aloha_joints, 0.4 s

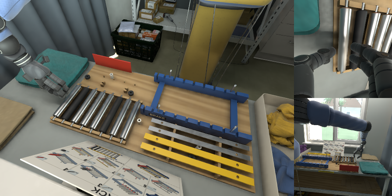R joints 81 59 -104 51 -71 29 -3, 780 -740 88, 3 33 -94, 7 94 34, 33, tips 0 -28 177, 15 27 178, -15 27 178. Torso joints 826. Base. Camera 1105 -225 653, -57 -14 -81, -24 97 0
[1.418, 1.037, -1.821, 0.885, -1.231, 0.512, -0.045, 0.21, 0.000, -0.028, 0.177, 0.015, 0.027, 0.178, -0.015, 0.027, 0.178, 0.826, 0.000, 0.000, 0.000]

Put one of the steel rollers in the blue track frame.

[1.350, 1.019, -1.794, 0.888, -1.173, 0.495, -0.008, 0.22, 0.000, -0.029, 0.177, 0.015, 0.027, 0.178, -0.015, 0.027, 0.178, 0.826, 0.000, 0.000, 0.000]
